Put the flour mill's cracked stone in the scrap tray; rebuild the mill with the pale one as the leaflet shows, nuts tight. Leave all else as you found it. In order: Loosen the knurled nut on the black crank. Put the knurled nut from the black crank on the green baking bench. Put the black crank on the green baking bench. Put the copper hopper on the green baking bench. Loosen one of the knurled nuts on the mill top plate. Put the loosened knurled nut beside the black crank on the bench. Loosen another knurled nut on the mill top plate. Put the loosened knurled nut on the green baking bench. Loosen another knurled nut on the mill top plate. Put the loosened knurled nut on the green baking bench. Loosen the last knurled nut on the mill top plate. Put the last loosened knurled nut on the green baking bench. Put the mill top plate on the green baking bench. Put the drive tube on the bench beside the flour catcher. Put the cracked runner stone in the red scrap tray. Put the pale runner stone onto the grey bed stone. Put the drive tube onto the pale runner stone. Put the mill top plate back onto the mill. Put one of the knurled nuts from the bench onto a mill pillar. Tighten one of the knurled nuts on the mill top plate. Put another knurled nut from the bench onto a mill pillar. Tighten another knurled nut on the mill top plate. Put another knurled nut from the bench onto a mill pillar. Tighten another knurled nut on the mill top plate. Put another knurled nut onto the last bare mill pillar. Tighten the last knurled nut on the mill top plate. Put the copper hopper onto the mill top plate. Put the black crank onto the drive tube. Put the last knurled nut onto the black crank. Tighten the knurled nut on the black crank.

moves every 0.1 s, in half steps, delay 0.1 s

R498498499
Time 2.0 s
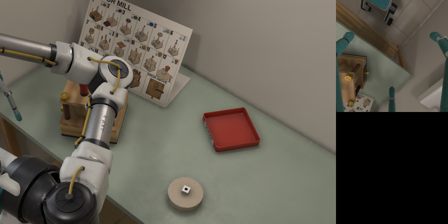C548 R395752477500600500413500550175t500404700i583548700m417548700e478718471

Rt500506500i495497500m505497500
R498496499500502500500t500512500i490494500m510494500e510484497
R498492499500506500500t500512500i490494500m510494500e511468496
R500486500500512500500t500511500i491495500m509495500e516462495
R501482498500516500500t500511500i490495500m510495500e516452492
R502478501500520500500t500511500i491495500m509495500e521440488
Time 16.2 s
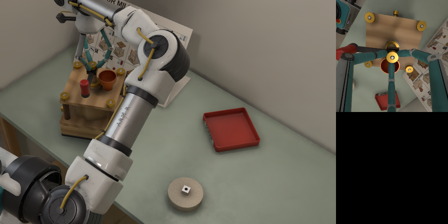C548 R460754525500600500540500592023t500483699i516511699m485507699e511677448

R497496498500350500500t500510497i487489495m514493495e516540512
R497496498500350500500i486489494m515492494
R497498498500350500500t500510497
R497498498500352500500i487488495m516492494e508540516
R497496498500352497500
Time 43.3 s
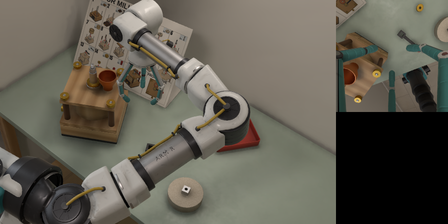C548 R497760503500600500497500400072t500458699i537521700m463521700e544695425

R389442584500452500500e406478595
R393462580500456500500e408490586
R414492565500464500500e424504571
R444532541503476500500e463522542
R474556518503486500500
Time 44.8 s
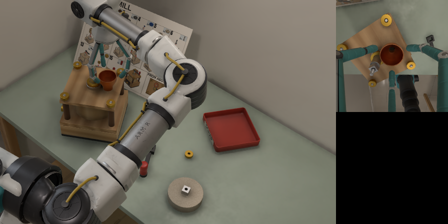C548 R472762523500600500537500407072t500458699i537521700m463521700e524697448

R498518499t500508500i493496500m507496500
Rt500512500i490494500m510494500
Rt500505500i495497500m504497500
Rt500503499i495497499m505497499
Rt500508498i490494497m512493497
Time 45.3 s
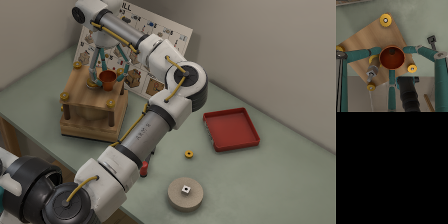C548 R472765523500600500537500407055t500466700i529517700m470517700e525699448

Rt500513497i484491496m518490495
Rm517491495
hold
Ri485491496
R496494499500502500500m515491496
R496478499500514500500e493482500
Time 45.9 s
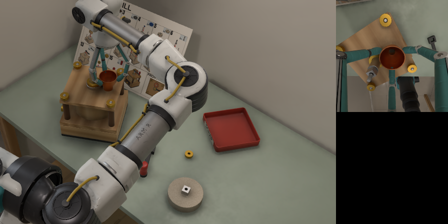C548 R472765523500600500537500407052t500468699i528516699m472516699e525699448

R497456500500528500500
R498430499500542500500
R498416493500554500500
R502414474500564500500
R508424446498572499500e518446456
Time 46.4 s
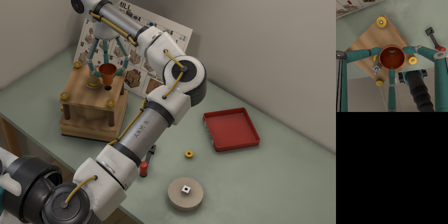C548 R472756523500600500516500401052t500468699i529516699m472516699e523693447

R518448406500582500500e548450429
R526472372500594500500e568452403
R530498350500602500500e580466387
R532518344497606500500e576474382
R530548353497608500500e570488387
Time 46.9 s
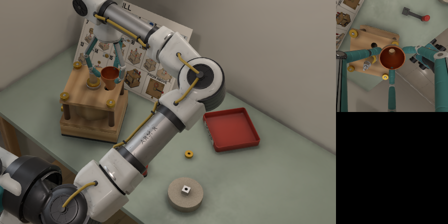C548 R476746503500600501454501411052t500468699i529516699m472516699e533682431

R526578369497608500500e560500400
R518610396497608500500e548518429
R511634426497608500500e538534459
R506650459499606502500e523542492
R500654480499604502500e516550515
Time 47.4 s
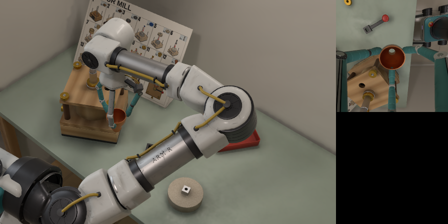C548 R482764477500600501404500472052t500468699i529516699m472516699e545682412

R498644493500598500500e512554527
R495630496500588500500e510556530
R497608498500574500500e508552526
R497588498500560500500e507544520
R498564499500546500500e506536512
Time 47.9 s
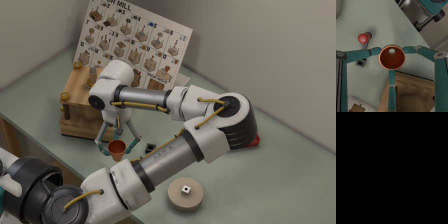C548 R482795474500600499409500541052t500468699i528516699m472516699e547693418

R497546498501532498500e507526508
R498526499503518500500i484492496e504516501
R497510500e505510496
Re502506497
hold
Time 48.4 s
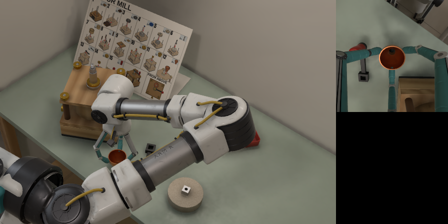C548 R482805474500600500421500561052t500468699i528516699m472516699e548697420

hold
hold
Rt500506499i492496498m508496498
Rt500501500i500500501m500500501
Rt500499500i501500500m499500500
Rt500498500i501501500m499500500
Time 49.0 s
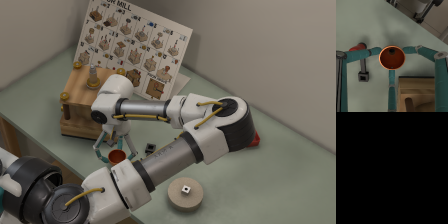C548 R482805474500600500421500561053t500468699i529517699m471517699e548698420

Rt500498500i502501500m499501500
Rt500497500i502501500m498501500
Rt500495500i505503500m496503500
Rm496503500
Rt500497501
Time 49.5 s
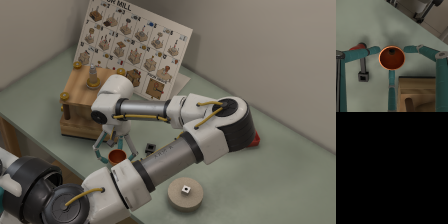C548 R482805474500600500421500561061t500463699i532519699m468518699e548698420

hold
R498484499500504500500t500496500i503502500m496502500
R498462499500512500500t500496500
R497434500500538500500
R497412500500578500500e493444472
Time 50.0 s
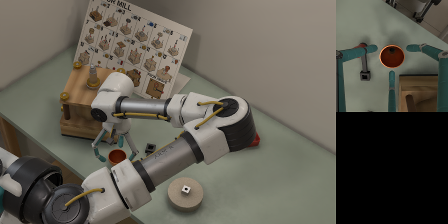C548 R482802474500600500423500564074t500457699i537522699m462522699e548697419

R495398504500612500500t500506500i495497500m505497500e486432472
R496392509500630500500t500512500i490494500m510494500e479428474
R494394515497634500500t500512500i490494500m510494500e474426478
R491396526499636502500t500511500i490494500m510494500
R487402540499636502500t500504499i495497499m505497499
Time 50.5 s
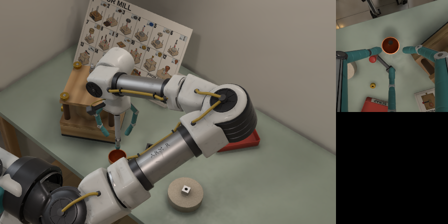C548 R482780476500600500498500600051t500469700i528516699m472516699e544682414

R484412555500638500500t500502500i499499500m501500500e449436514
R480430573498638499500t500502500i499499500m502499500e438440533
R475450586498636499500t500507499i492495499m508496499e427444548
R473468592500632500500t500501500i499499500m501499500e424456555
R476486592500624500500m499500500e427468558
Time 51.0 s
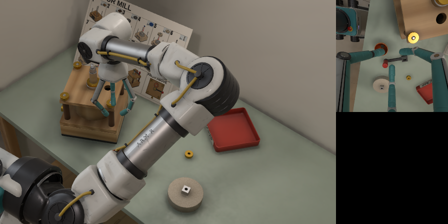C548 R479764490500600499585501553034t500477699i520511699m480512699e532668418

R481502576501608498500i503502501
R486518552501588498500
R491522528503560500500
R496514512503532500500
R498506503
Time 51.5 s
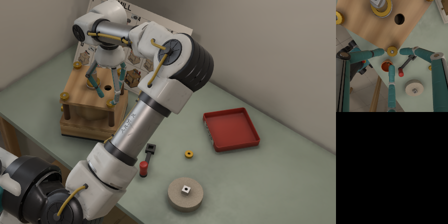C548 R476766504500600499599500487040t500474699i523513699m477513699e519663429

hold
hold
R497498498500500500500
R497500498500508500500
R498516499500542500500e484492505
R497532500500576500500e470484510
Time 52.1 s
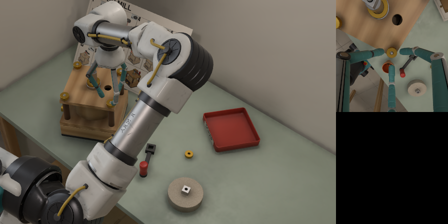C548 R476767504500600500599500483040t500474699i523513699m477513699e519663429

R497540500500572500500
R496538499t500503500i498499500m502500500
R498526499500516500500t500508500i496498500m507497500
R498512499t500505500i496498500m508495500
Rt500505500i496498500m503498500
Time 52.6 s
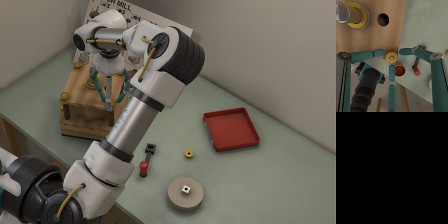C548 R476774504500600500585500448034t500478699i521512699m480512699e514661431

Rt500499500i496498500m503498500
Rt500501500i499500500m500500501
Rt500505498i495497498m506496498
Rt500510497i489494496m511493496
R498498499500492500500t500512496i486491494m515491494
R498498499500450500500i487492495
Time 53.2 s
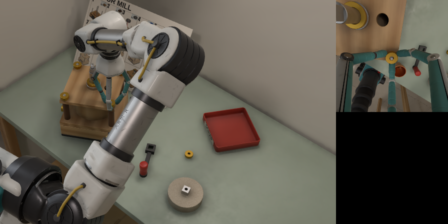C548 R476775504500600500585500448023t500481699i515509699m485509699e514661431

R498498499501402498500t500512496i487492495e539538504
R498498499501368498500m515492494
R498496499500356500500i487491495e548552506
R498498499500352500500i487490495m518495494
R498498499500350500500t500512497i487489495m516493494e540552507
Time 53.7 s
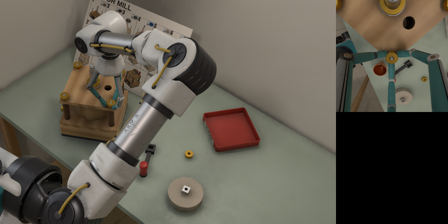C548 R476775504500600500597500524022t500482698i514510698m485508699e522668432

R498496499500350500500
R498496499500350500500e531550508
R498496499500350500500
R497498498500350500500e525544506
R497498498500350500500
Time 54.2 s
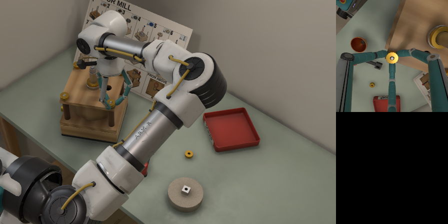C548 R476775504500600500521500598022t500483699i516509699m486509698e530679433

R497498498500350500500i485489494e521542506
R498498499500350500500
R498496499500350500500e515538506
R498498499500352500500
R497498498501352498500e512536507
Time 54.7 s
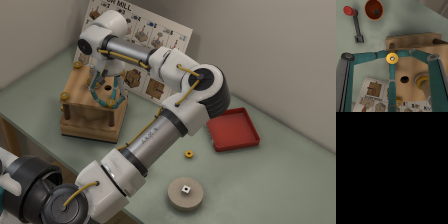C548 R476775504500600500421500561022t500483698i515510699m486509699e534688434

R498498499501350498500
R497496498500350500500e509528504
R498498499500350500500
R498498499500350500500m517491494
R498498499501350498500e506528505
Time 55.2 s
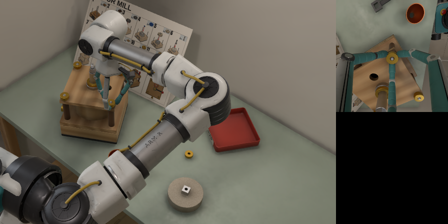C548 R476775504499600500410499455022t500483698i515510699m485509699e536695435

R498498499501350498500
R498496499501350498500
R498498499500350500500e506532505
R498498499500350500500
R498498499500360500500i488488494m518492493e502520504
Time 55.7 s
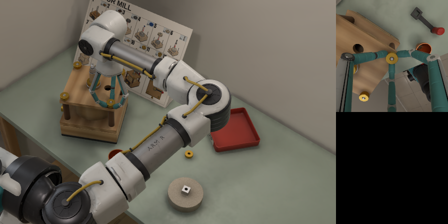C548 R475775504500600500501500400022t500483699i514510699m485508699e538702436

R498498499500400500500
hold
hold
hold
hold
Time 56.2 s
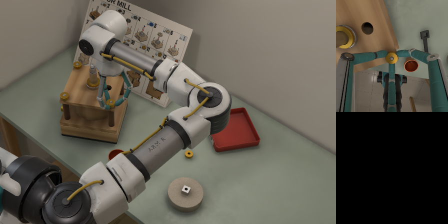C548 R475775504500600500554500416022t500482699i515509698m485508698e538704437

R498496499501498498500t500509497i490492496m513494495
R498498499501506498500t500503499i497497499m504498499
R498498499500548500500t500499500i501500500m499500500
R497498500500596500500t500499500i501501500m499501500e500488497
R497498500500630500500t500499500i501501500m499501500
R497498500500644500500t500499500i502501500m499500500e495474496
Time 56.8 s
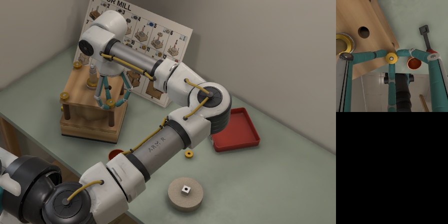C548 R476775504500600500532500405026t500480699i516509699m483510699e538703437

R498498499500648500500i502501500m499500500
R497496500500650500500e494470495
R497498498500650500500m500499499
R496498499500650500500
R497498498500650500500e494472495
